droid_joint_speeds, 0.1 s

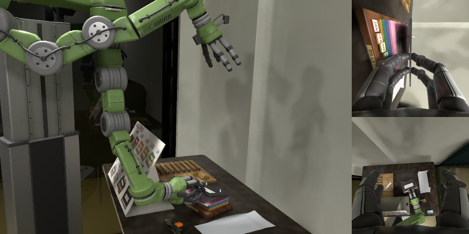R joints -56 58 47 16 151 107 -127, 464 405 563, 23 50 -83, 87 -48 -5, 126, tips 18 -74 147, 18 74 147, -18 74 147, -18 -74 147. L joints -15 3 -3 60 70 106 86, 410 365 81, 17 96 -23, 5 23 97, 0, tips 18 7 146, 18 -7 146, -18 -7 146, -18 7 146. Torso joints 812. Base. Camera 1063 -484 578, -66 72 -20, 73 68 2

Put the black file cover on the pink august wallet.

[0.00, 0.00, -0.01, 0.00, 0.01, 0.00, 0.00, 0.00, 0.000, 0.000, 0.000, 0.000, 0.000, 0.000, 0.000, 0.000, 0.000, 0.000, 0.000, 0.000, 0.01, -0.01, 0.01, 0.02, 0.05, -0.03, -0.06, 1.00, 0.000, 0.000, 0.000, 0.000, 0.000, 0.000, 0.000, 0.000, 0.000, 0.000, 0.000, 0.000, 0.000, 0.000, 0.000, 0.00]
